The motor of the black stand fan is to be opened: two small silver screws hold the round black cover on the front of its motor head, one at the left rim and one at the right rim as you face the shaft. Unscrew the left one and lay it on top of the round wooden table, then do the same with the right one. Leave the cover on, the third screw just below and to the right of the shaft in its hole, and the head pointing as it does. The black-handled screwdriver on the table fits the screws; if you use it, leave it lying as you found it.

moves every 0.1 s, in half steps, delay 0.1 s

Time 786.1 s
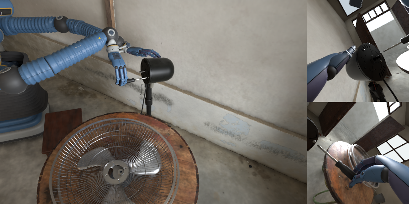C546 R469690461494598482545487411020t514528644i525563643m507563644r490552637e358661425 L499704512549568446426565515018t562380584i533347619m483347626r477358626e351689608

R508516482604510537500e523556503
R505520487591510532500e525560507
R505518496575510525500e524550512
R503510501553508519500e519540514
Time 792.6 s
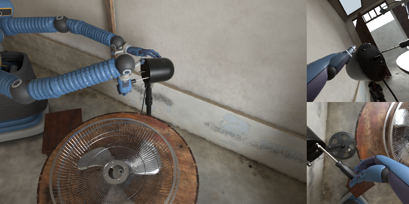C546 R471693462465558574522582447020t514528644i525563643m507563644r490552637e364676427 L499704512549568445426565515018t562380584i533347619m483347626r477358626e351689609

hold
R502496506492500497500
R502492504485498495500
R502490506480496493500
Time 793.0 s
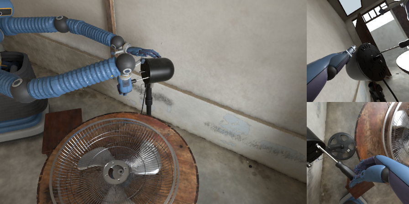C546 R471693462466561572523579444020t513528644i525563643m507563644r490553637e364676427 L499704512549568446426565515018t562380584i533347619m483347626r477358626e351689609

R502490506475496491500
R500490506469496489500
R501490508466496486500
R501486508462494486500e498474510
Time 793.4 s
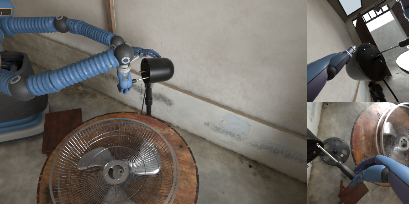C546 R471692462468575558529566430020t513528644i525563643m507563644r490553637e364672428 L499704512549568446426565515018t562380584i533347619m483347626r477358626e351689609

R501486508457494485500e498474512
R499486513451494481500e497474508
R500488515444494480500e495478509
R498488516441494477500e498476510
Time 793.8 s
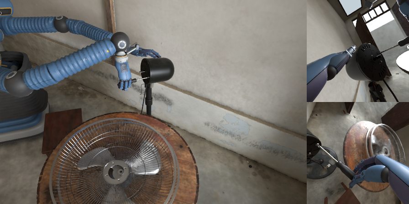C546 R471691462476593529538536415020t513528644i525563643m507563644r490552637e362666428 L498704512549568446426565515018t562380584i533347619m483347626r477358626e351689609

R497490519440494475500e498476510
R495496519440494475500e497482508
R496496517442492474500e499486507
R496500517442492474500e502490510
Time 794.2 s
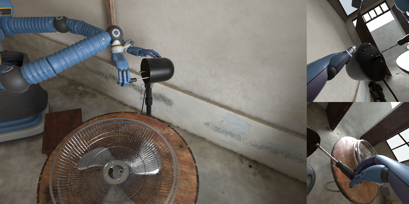C546 R471690463492599486544491411020t513528644i525563643m507563644r490552637e360661428 L498703512549568446426565515018t562380584i533347619m483347626r477358626e351689608

R497504514444492473500e502490510
R496504512449492476500
R496506512454494478500
R496506512460496482500
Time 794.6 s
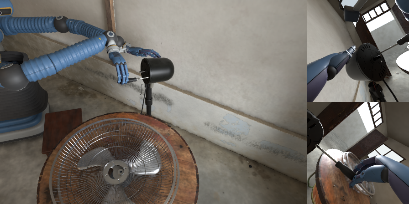C546 R471690462511586450543450425020t513528644i525563643m507563644r490553637e359658429 L498703512549568445426565515018t562380584i533347619m483347626r477358626e351689608

R498504510468496485500
R497500503481496491500e504496509
R493498499492498497500
R488494496
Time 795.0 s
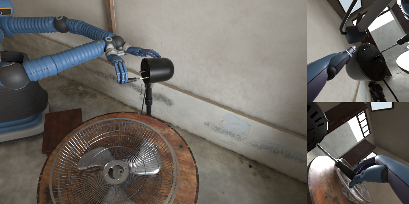C546 R471690463519573435539433437020t513528644i525563643m507563644r490553637e359657430 L499704512549568446426565515018t562380584i533347619m483347626r477358626e351689608

R487498495503500501500
R491494495514502507500
R496492495529504514500 L481526486
R502488490556506527500e505514496
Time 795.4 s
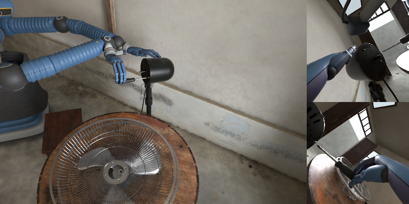C546 R469690462516578440541439432020t513528644i525563643m507563644r490552637e358657428 L499704512549568446426565515018t562380584i533347619m483347626r477358626e351689609

R507490484580510536500e507522495
R509490481596512543500e513528501
R510498477601510545500e519538503
R509506479604510542500e521548504
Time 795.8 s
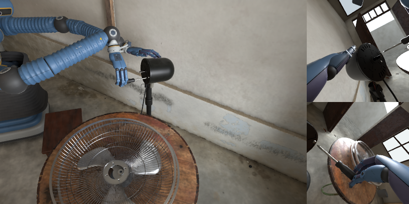C546 R469690461488599494543500410020t514528644i525563643m507563644r490552637e358660426 L499703512549568445426565515018t562380584i533347619m483347626r477358626e351689608

R506518482601510536500e522558502
R506520489591510532500e525558509
R505518496575510525500e524548512
R503512501551508518500
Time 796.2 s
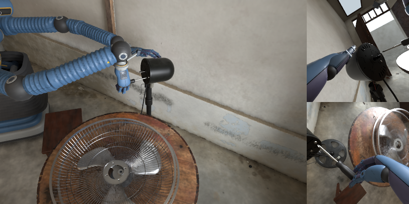C546 R469692461467573560528568432020t514528644i525563643m507563644r490552637e362670426 L499704512549568446426566515018t562380584i533347619m483347626r477358626e351689608

R503508501530504509500 L479526487
R500500504514502503500
hold
R498498501
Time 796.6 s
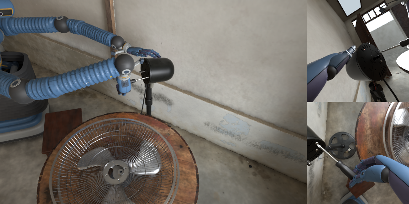C546 R470693462466558574522582447020t514528644i525563643m507563644r490552637e363675426 L499704512549568446426566516018t562380584i532347619m483347626r477358626e351689609

hold
hold
R498500501
hold
R501500502 L481528486
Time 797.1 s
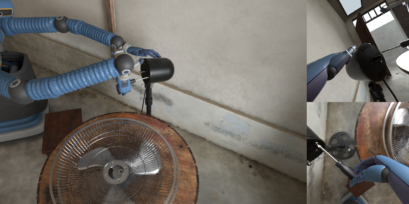C546 R470693462466558574522582446020t514528644i525563643m507563644r490552637e363675425 L499703512549568445426565515018t562380584i533347619m483347626r477358626e351689609

R503500503
R506500504
R506500504
L479526487
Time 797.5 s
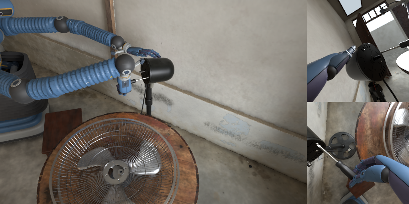C546 R471693462466558574522582446020t514528644i525563643m507563644r490552637e364675427 L499704512549568445426565515018t562380584i533347619m483347626r477358626e351690609

R504498505
R503494503496498500500
R502494506490498496500
R503492507482498494500
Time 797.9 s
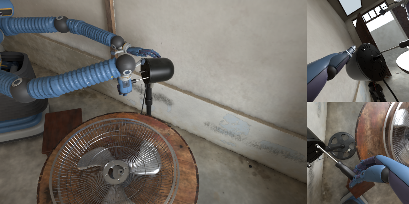C546 R471693462465559573522581446020t513528644i525563643m507564644r490553637e364675428 L498704512549568446426565515018t562380584i533347619m483347626r477358626e351689609

R502490506477496492500
R501488508472496490500
R501490508469496487500
R503486507464494487500
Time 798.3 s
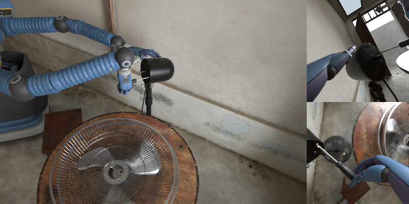C546 R471693462467571562527570434020t513528644i525563643m507564644r490553637e364672428 L498703512549568446426565515018t562380584i533347619m483347626r477358626e351689609

R501486508459494484500e498470510
R501484513452494483500e498472512
R500482515447494481500e499472513
R499492518443494478500e500476511
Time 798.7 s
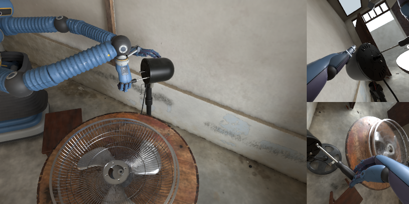C546 R472691462473589538536545418020t513528644i525563644m506563644r490552637e362666428 L498703512549568446426565515017t562380584i532347619m483348626r476358627e351689609

R498488520441494477500e498476512 L481528486
R497490519440492475500e498478510
R497496519439492473500
R496500517441492472500
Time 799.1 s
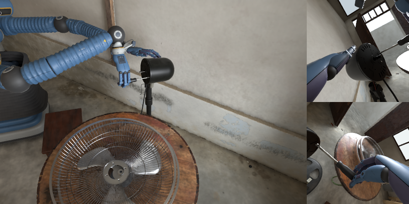C546 R472690462488599497543502410020t513528644i525563643m506564644r490553637e360660428 L498703512549568446426565515018t562380584i533347619m483348626r477358626e351689609

R496502517444492473500
R498500516447492476500e503488514
R496504517450494477500e506486519
R497504514457494479500e507492517
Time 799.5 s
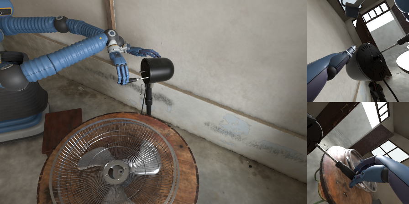C546 R471690462506590457544459420020t513528644i525563643m506564644r490553637e359657429 L499704512549568446426566515018t562380584i532347619m483348626r476358626e351689608

R499506509463494483500e508506510
R499500507474496489500e511516506
R494498502
R491498499e503520492
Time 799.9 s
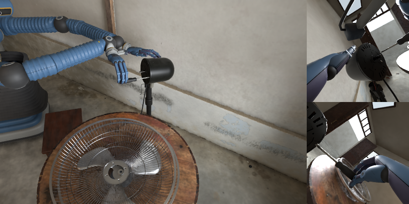C546 R471690463518574436540435436020t513528644i525563643m506564644r490553637e359657430 L499704512549568446426566515018t562380584i532347619m483348626r477358626e351689608

R488494496
R489494494505500502500
R493492494519502509500e498502496
R498492494543506519500e499502498
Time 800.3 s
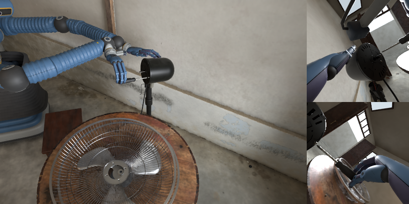C546 R469690462518575436540435436020t513528644i525563643m507563644r490552637e358659427 L499704512549568446426566515018t562380584i533347619m483348626r477358626e351689609

R504488490569510532500e501510497
R508490482588510540500e507522497
R510494477598510544500e513534499
R510504477604510543500e519542503
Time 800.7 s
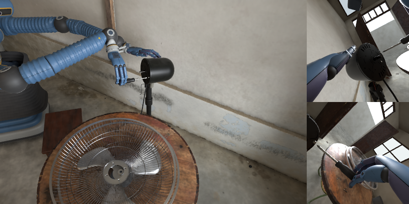C546 R469690462497597475544479413020t514528644i525563643m507563644r490552637e358660426 L499703512549568446426565515018t562380584i532347619m483348626r476358626e351689608

R509512479606510541500e525550507
R507518486596510534500e523552508
R506520493583510528500
R504516498563508522500
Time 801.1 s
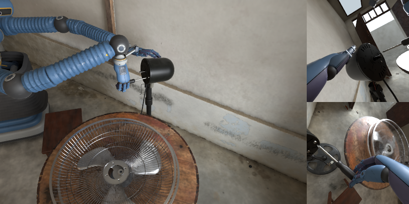C546 R469692461470583548533556424020t514528644i525563643m507563644r490552637e361669426 L499704512549568446426565515018t562380584i532347619m483348626r476358626e351689609

R503510501540506514500
R499504503522504506500 L479526487
hold
hold
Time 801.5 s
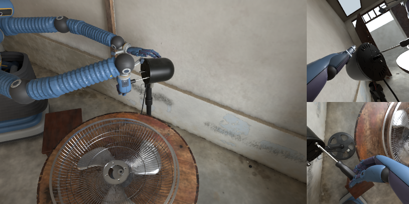C546 R470693462465558574522581446020t514528644i525563643m507563644r490552637e363676426 L499704512549568446426566516018t562380584i532347619m483348626r476358626e351689609

hold
hold
L479528485
R501498502
